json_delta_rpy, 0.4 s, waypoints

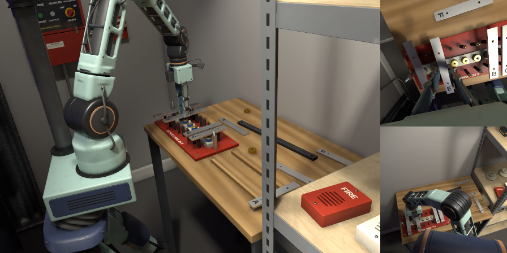R 338 312 79, 0 0 -100, 21 -98 0, 24. Base. Camera 109 -840 577, 19 88 -44, 96 -25 -10

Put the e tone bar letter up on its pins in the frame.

{"arm": {"position": {"x": 0.0, "y": 0.0, "z": -4.0}, "rotation": {"roll": 0.0, "pitch": 0.1, "yaw": -0.1}, "grip": 0.28}, "base": {"forward": -0.4, "left": 0.3, "turn_left": 0.0}}
